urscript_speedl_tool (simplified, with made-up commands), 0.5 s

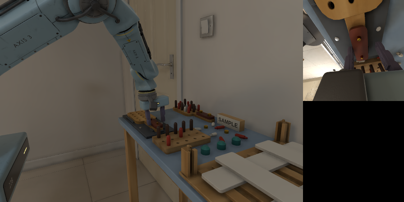R -15 240 687, 6 100 3, 90 -7 42, 48. Base. Camera 278, -1 23 97, 100 4 0

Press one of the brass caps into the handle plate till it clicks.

speedl(in_tool([-0.016, 0.016, -0.056, -0.08, -0.03, 0.30]), a=5)
rq_move(85)
set_base([0.000, 0.000, 0.000])
